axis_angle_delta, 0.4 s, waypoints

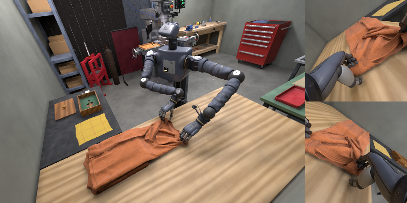R 475 181 828, 23 3 -97, 89 -42 20, 47, tips 15 16 124, 21 78 125, 4 78 125, -12 78 122, -28 81 110. L 561 373 829, 12 -20 -97, -89 42 -20, 47, tips 15 -16 125, 21 -78 126, 4 -77 125, -12 -78 122, -28 -80 109. Base. Camera 1129 600 1576, -62 -52 -59, -58 81 -10

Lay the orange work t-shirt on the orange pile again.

right position: 0.3 0.0 -1.0; gripper: 4.7; thumb: 0.0 0.0 0.0; index: 0.0 0.0 0.0; middle: 0.0 0.0 0.0; ring: 0.0 0.0 0.0; little: 0.0 0.0 0.0
left position: 0.1 -0.2 -0.7; gripper: 4.7; thumb: 0.0 0.0 0.0; index: 0.0 0.0 0.0; middle: 0.0 0.0 0.0; little: 0.0 0.0 0.0
base: 0.0 0.0 0.0
